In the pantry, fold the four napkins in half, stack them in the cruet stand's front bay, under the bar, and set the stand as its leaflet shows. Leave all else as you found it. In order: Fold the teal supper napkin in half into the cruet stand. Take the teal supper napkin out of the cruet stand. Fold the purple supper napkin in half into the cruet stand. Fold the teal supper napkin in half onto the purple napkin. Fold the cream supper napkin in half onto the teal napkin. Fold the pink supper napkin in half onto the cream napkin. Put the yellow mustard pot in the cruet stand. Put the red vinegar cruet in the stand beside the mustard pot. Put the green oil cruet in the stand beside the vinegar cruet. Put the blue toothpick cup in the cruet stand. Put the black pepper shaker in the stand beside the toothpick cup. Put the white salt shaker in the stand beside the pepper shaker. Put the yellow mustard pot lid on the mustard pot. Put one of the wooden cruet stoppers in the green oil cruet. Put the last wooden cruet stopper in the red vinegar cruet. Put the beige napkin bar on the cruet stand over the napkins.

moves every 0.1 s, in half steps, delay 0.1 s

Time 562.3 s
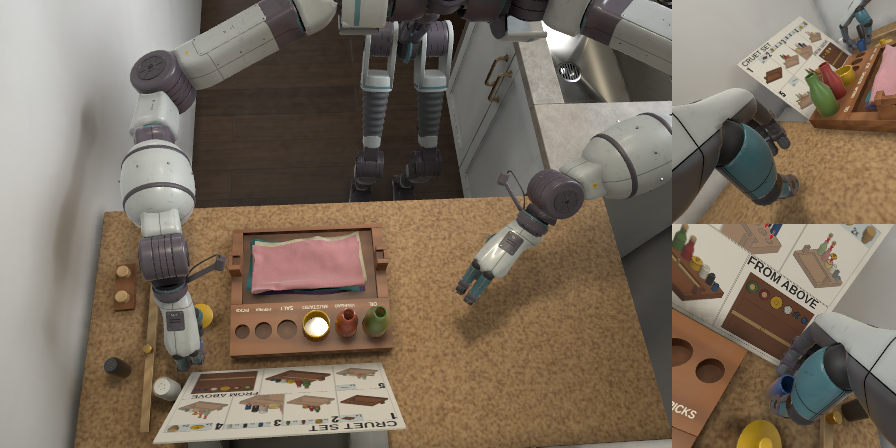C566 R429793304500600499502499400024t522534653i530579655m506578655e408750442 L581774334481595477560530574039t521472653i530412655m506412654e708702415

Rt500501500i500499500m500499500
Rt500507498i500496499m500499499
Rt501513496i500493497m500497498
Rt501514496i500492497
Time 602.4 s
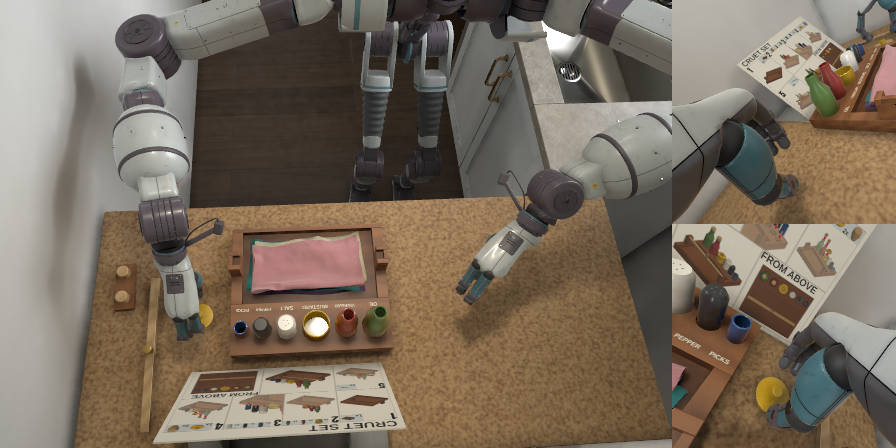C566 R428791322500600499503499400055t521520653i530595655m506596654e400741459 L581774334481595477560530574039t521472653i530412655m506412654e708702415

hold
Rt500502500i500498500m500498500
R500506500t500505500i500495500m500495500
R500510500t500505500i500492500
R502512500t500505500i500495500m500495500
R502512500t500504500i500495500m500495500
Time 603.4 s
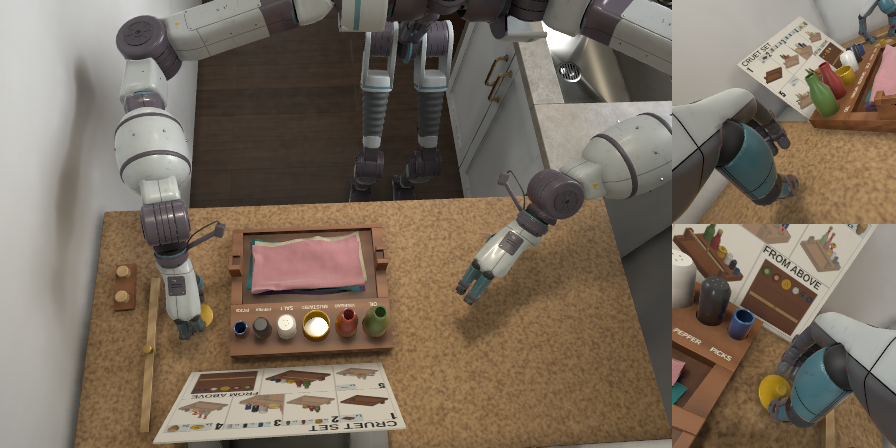C566 R428795322500600499503499400036t522529653i530586655m506586654e400742459 L581774334481595477560530574039t521472653i530412655m506412654e708702415

R500512500t500502500i500499500m500499500
R502512500t500506499i500496500m500498500
R502510500t499500500i500501500m499500500
R500508500m500501500
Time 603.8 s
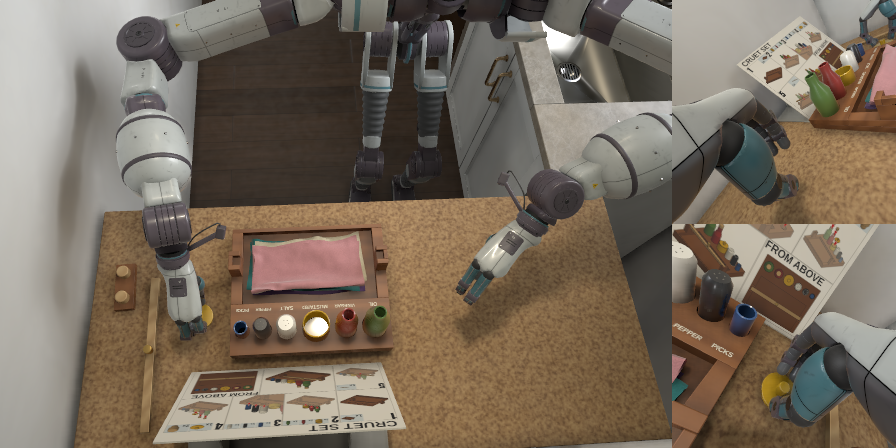C566 R428797322500600499503499400029t522534653i530583654m506584654e400743459 L581774334481595477560530574039t521472653i530412655m506412654e708702415

R500506500m500501500
R500506500t500499500
R500504500
hold
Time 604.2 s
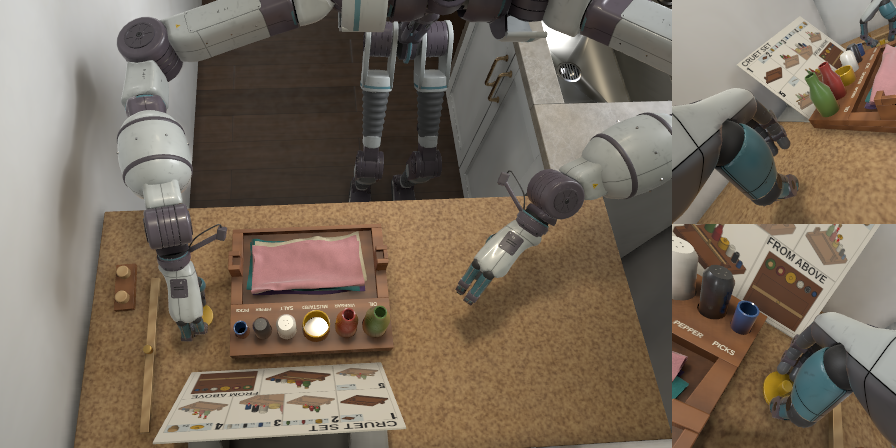C566 R428798322500600499503499400034t521531653i530586654m506585654e400743459 L581774334481595477560530574039t521472653i530412655m506412654e708702415

hold
Rt500503500i500498500m500497500
Rt500504500i500496500m500496500
Rt500504500i500496500m500496500
Rt500499500i500496500m500496500
Ri500496500m500496500
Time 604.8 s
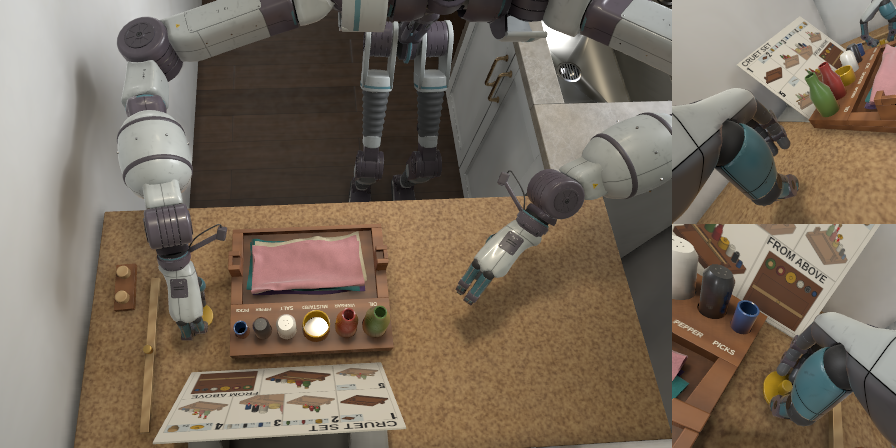C566 R428798322500600499503499400028t521533653i530582654m506581654e400743459 L581774334481595477560530574039t521472653i530412655m506412654e708703415

Ri500496500m500496500
Ri500495500m500496500
Ri500495500m500496500
Ri500495500m500496500
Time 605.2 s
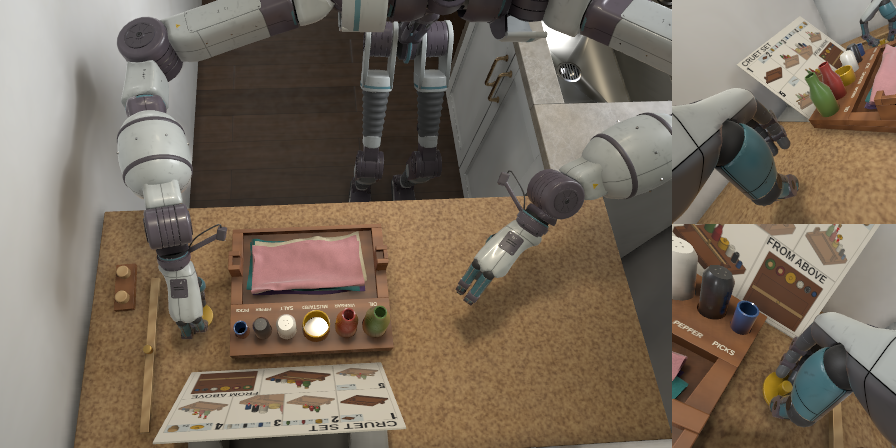C566 R428798322500600498503498400025t521532653i530578655m506576654e400743459 L581774334481595477560530574039t521472653i530412655m506412654e708703415

Ri500495500m500496500
Ri500494500m500495500
Ri500494500m500495500
Ri500494500m500501500
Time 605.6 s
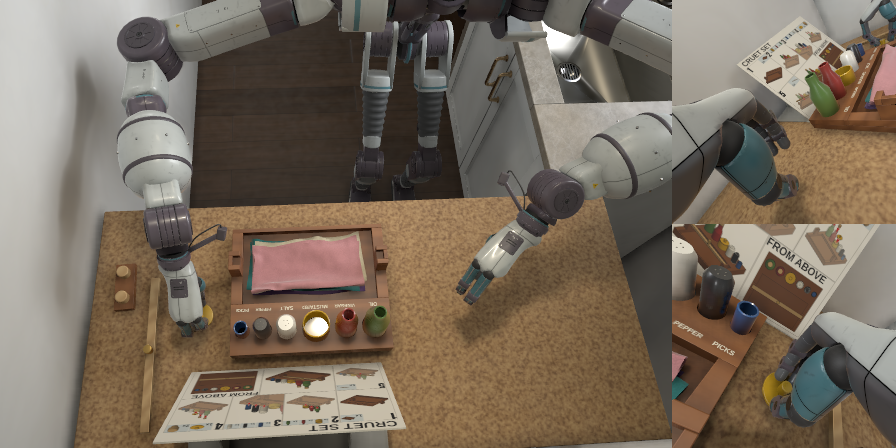C566 R428798322500600498503498400020t521532653i530572655m506572655e400743459 L581774334481595477560530574039t521472653i530412655m506412654e708702415

Ri500493500
Rt501505499i500497498m500498499
Rt501510498i500495497m500495498
Rt501513497i499494496m500494498
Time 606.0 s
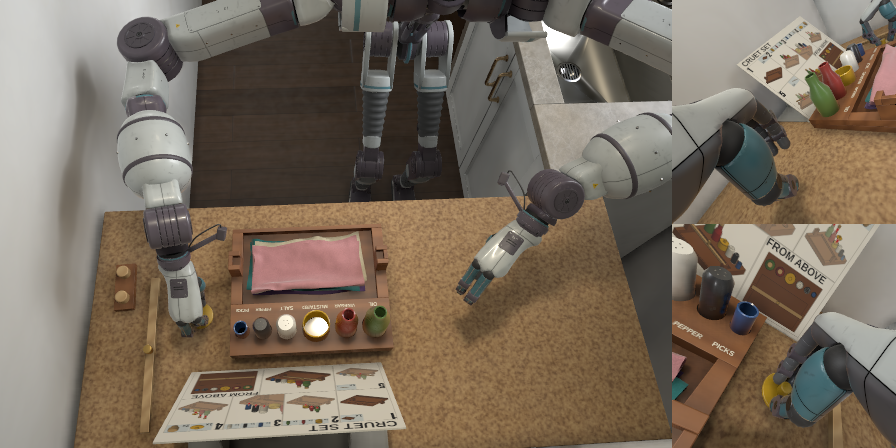C566 R428798322500600499503498400015t521534653i530567655m506571654e400743459 L581774334481595477560530574039t521472653i530412655m506412654e708703415

R500504500
Rt500507499m500496499
Ri500496499
hold
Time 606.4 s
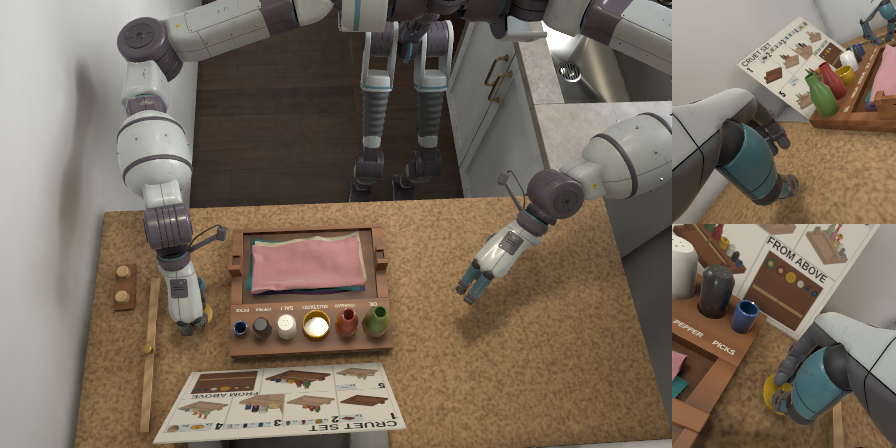C566 R428798322500600499503499400007t522540652i529565653m506569654e400743459 L581774334481595477560530574039t521472653i530412655m506412654e708702415

Rt500507499i500494499m500495499
hold
R500500500t500508498m501494498
R500496500
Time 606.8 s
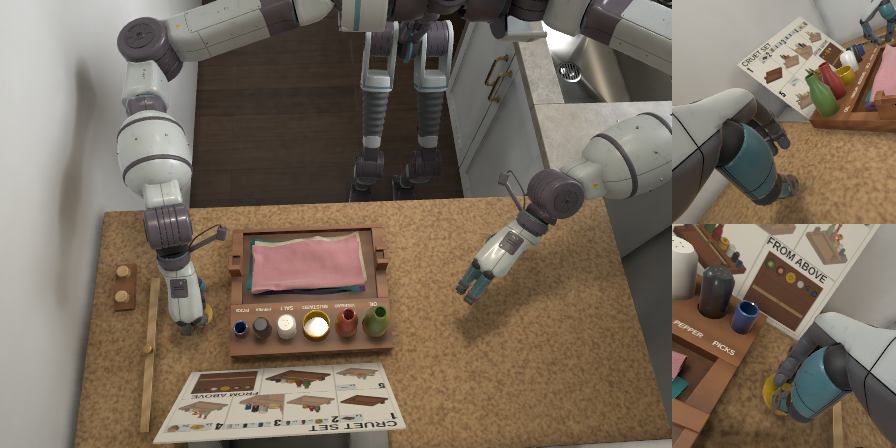C566 R428798322500600499503499400006t522540652i530563654m505568654e400743459 L581774334481595477560530574039t521472653i530412655m506412654e708702415

R500486500
R500470500t500505499i500497499m500495498
R502456500
R504446499t500506499
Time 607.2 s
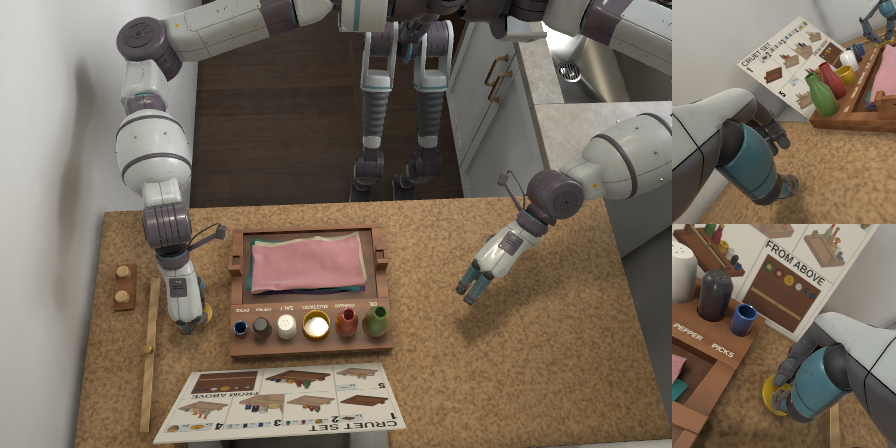C566 R428795322500600499503499400006t522539653i530563654m506568655e400742459 L581774334481595477560530574039t521472653i530412655m506412654e708702415

R508440498t500508498
R516440498t500509497i500496498
R524442496t500510497m501495498
R532446494500500502500
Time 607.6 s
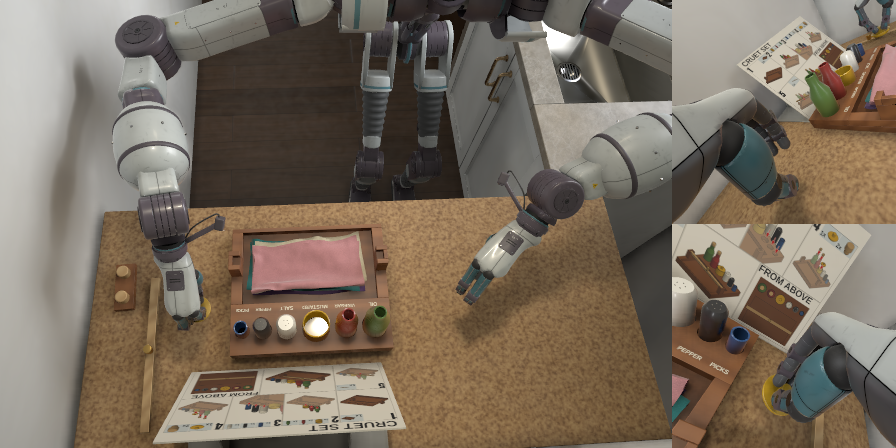C566 R431782321501600499503499400006t522540652i530563654m505568655e400740457 L581774334481595477560530574039t521472653i530412655m506412654e708702415

R537450493
R543458491e509496471
R547464490e510500473
R553468489
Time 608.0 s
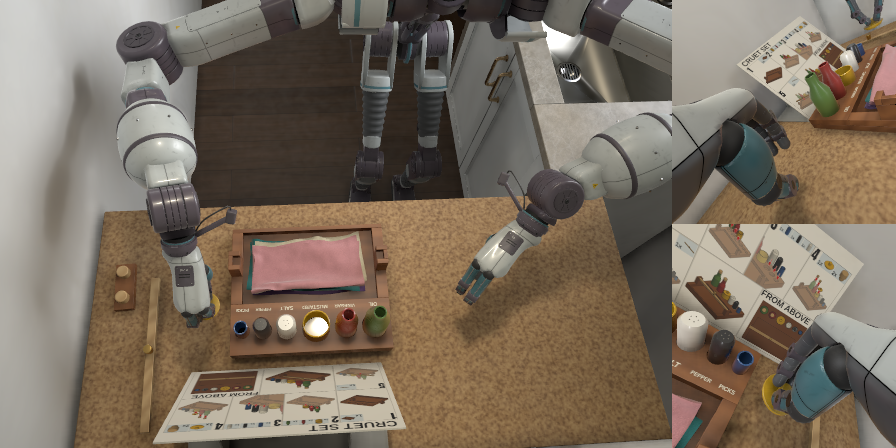C566 R439773320500600499502499400006t522540652i530563653m506568655e402740451 L581774334481595477560530574039t521472653i530412655m506412654e708702415

R555474488
R557478488
R559484489
R562490491
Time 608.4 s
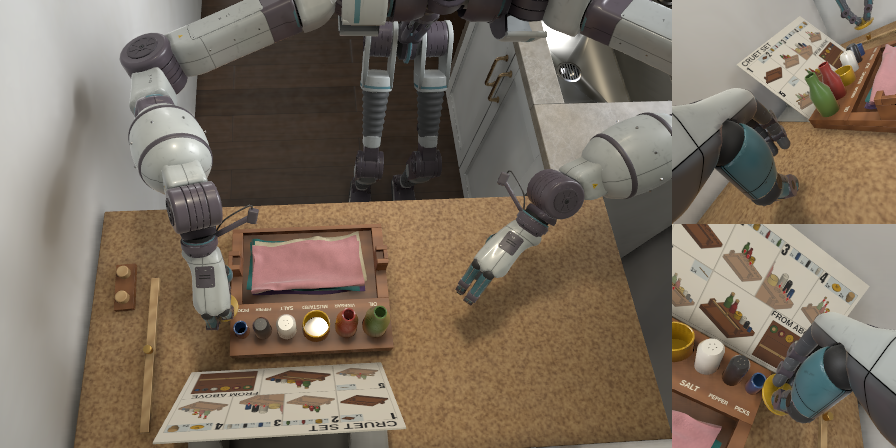C566 R451768317500600499502499400006t522540652i530563653m506568655e406743444 L581774334481595477560530574039t521472653i530412655m506412654e708702415

R560496491m500494497
R562500491
R562498491
R562498493
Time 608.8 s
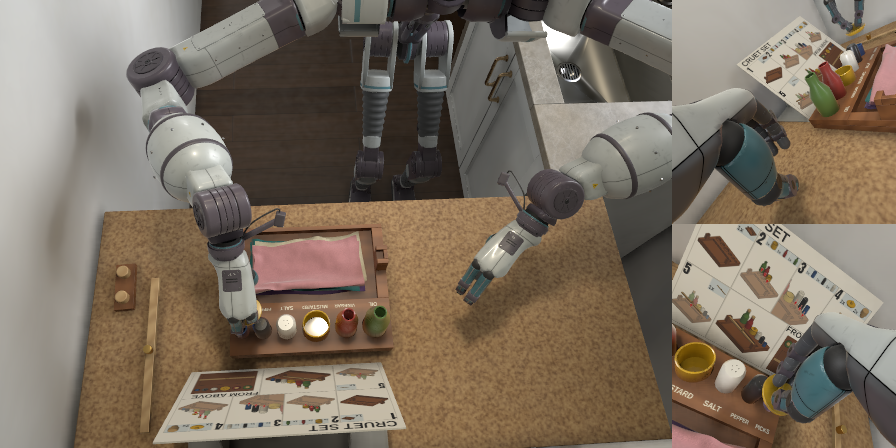C566 R463767315500600499502499400005t522540652i530563653m505568655e410746436 L581774334481595477560530574039t521472653i530412655m506412654e708702415

R562498493e520506466
R561500495
R561500495
R563500494
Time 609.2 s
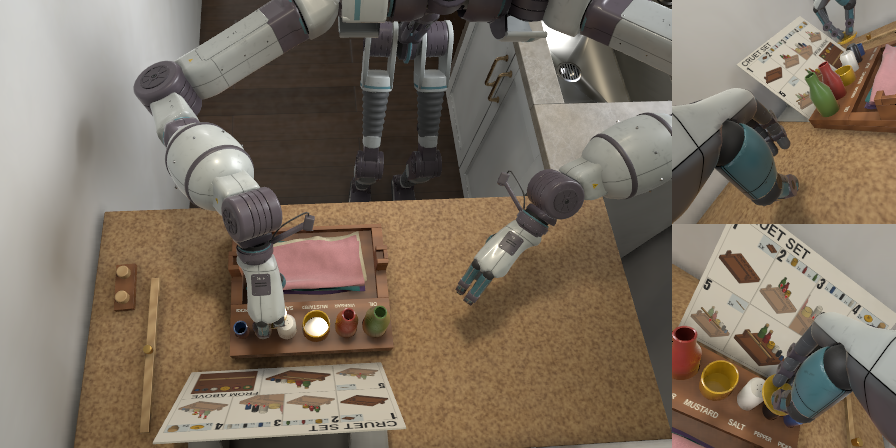C566 R476767313500600499502499400005t522540652i530563653m505568655e415748429 L581774334481595477560530574039t521472653i530412655m506412654e708702415

R563504496
R560508499
R554518501
R548532500
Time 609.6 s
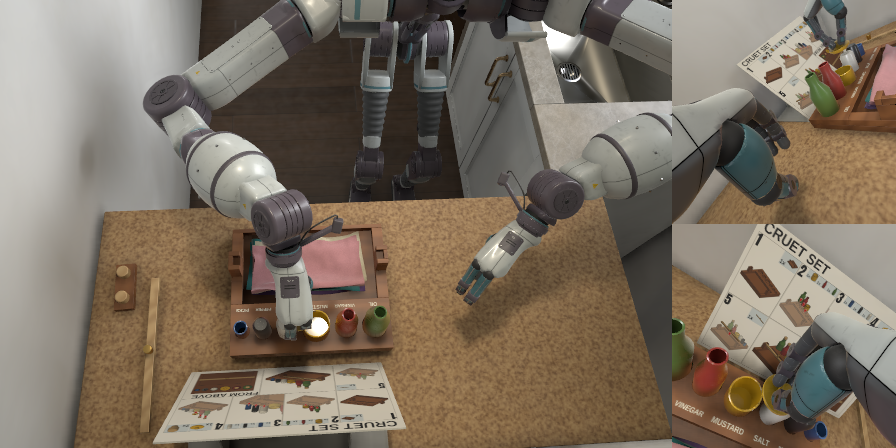C566 R489768313500600499502499400005t522540652i530563653m505568655e420751423 L581774334481595477560530574039t521472653i530412655m506412654e708702415

R535542499
R518542499e502512501
R504534501
R498522500
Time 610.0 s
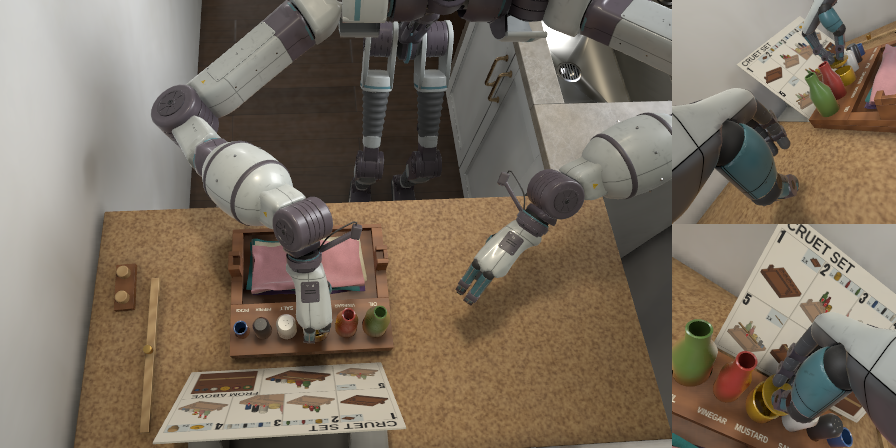C566 R495776312500600499502499400005t522540652i530563653m505568655e421754422 L581774334481595477560530574039t521472653i530412655m506412654e708702415

R500514502
Rt499509498i499497499m501493497
R500502500
hold
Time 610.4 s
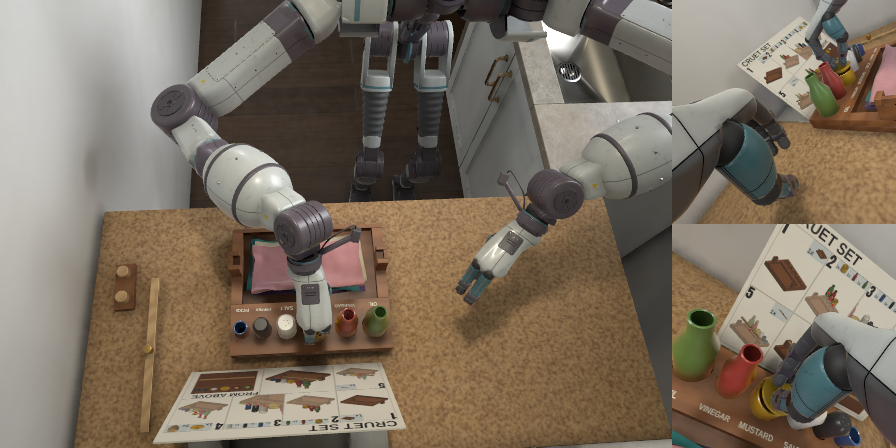C566 R495779312500600499503499400006t522540653i530563654m506568655e421755423 L581774334481595477560530574039t521472653i530412655m506412654e708702415

hold
R502500500
hold
R504502499
R502504500
